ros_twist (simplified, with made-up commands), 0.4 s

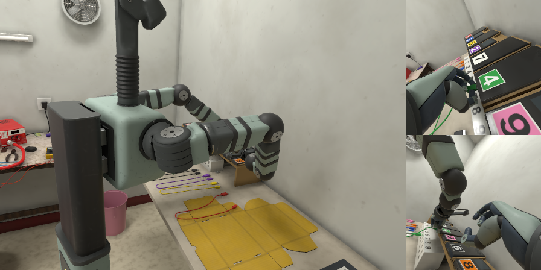R 563 -3 215, 24 83 -50, 54 31 78, 13, tips 14 21 91, 14 58 91, 5 36 62, -8 34 56. L 648 217 105, 38 3 -93, -6 -100 -6, 0, tips 7 -35 88, 16 -50 92, 5 -38 53, -8 -36 47. Base. Camera -311 -718 647, 65 68 -33, 74 -67 8

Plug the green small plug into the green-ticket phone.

right_twist: {linear: {x: 0.000, y: 0.000, z: 0.000}, angular: {x: 0.00, y: 0.00, z: 0.00}}
right_gripper: {position: 0.013}
right_thumb: {thumb_x: 0.000, thumb_y: 0.000, thumb_z: 0.000}
right_index: {index_x: 0.000, index_y: 0.000, index_z: 0.000}
right_middle: {middle_x: 0.000, middle_y: 0.000, middle_z: 0.000}
right_ring: {ring_x: 0.000, ring_y: 0.000, ring_z: 0.000}
left_twist: {linear: {x: -0.007, y: 0.000, z: -0.001}, angular: {x: -0.01, y: 0.00, z: -0.11}}
left_gripper: {position: 0.000}
left_thumb: {thumb_x: 0.001, thumb_y: -0.002, thumb_z: -0.006}
left_index: {index_x: 0.000, index_y: 0.002, index_z: 0.000}
left_middle: {middle_x: 0.000, middle_y: 0.000, middle_z: 0.000}
left_ring: {ring_x: 0.000, ring_y: 0.000, ring_z: 0.000}
cmd_vel: {linear: {x: 0.000, y: 0.000}, angular: {z: 0.000}}
